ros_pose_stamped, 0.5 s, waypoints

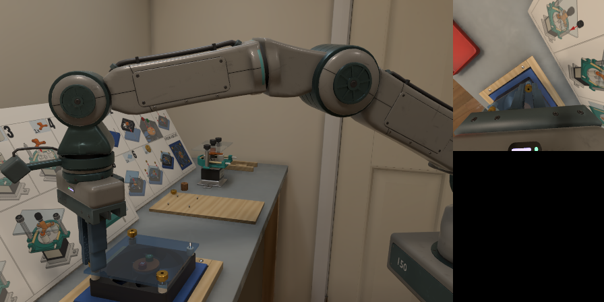R 745 95 75, 0 1 -100, 64 -77 -1, 15. Base. Camera 609 585 341, -10 -97 -22, -100 10 2
pose: {position: {x: 0.7446, y: 0.0953, z: 0.0754}, orientation: {x: -0.941, y: -0.338, z: -0.001, w: 0.004}}
gripper: {position: 0.0146}
base: {forward: 0.0000, left: 0.0000, turn_left: 0.000}

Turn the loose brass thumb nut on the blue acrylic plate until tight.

pose: {position: {x: 0.7447, y: 0.0949, z: 0.0749}, orientation: {x: -0.961, y: -0.276, z: 0.001, w: 0.000}}
gripper: {position: 0.0246}
base: {forward: 0.0000, left: 0.0000, turn_left: -0.001}
